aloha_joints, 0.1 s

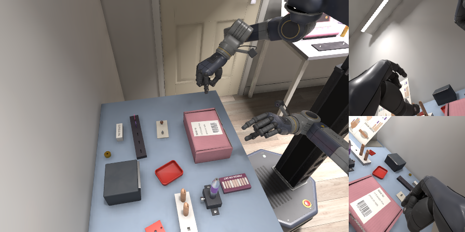R joints 71 63 -75 128 48 -78 41, 451 -207 202, 17 10 -98, 98 10 18, 0, tips 21 44 80, 18 48 125, 6 43 75, -10 40 66, -22 39 60. L joints 37 42 -129 113 -72 -93 100, 425 12 176, 91 -14 -40, -41 -3 -91, 47, tips 15 -4 125, 15 -89 125, 6 -43 74, -10 -41 66, -21 -39 60. Torso joints 560. Base. Camera 822 326 723, -28 -64 -72, -91 42 -2
[0.646, 0.735, -2.252, 1.977, -1.248, -1.625, 1.746, 0.49, 0.015, -0.004, 0.125, 0.015, -0.089, 0.125, 0.006, -0.043, 0.074, -0.010, -0.041, 0.066, -0.021, -0.039, 0.060, 1.238, 1.103, -1.303, 2.230, 0.834, -1.370, 0.715, 0.00, 0.021, 0.044, 0.080, 0.018, 0.048, 0.125, 0.006, 0.043, 0.075, -0.010, 0.040, 0.066, -0.022, 0.039, 0.060, 0.560, 0.000, 0.000, 0.000]

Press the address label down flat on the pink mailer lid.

done
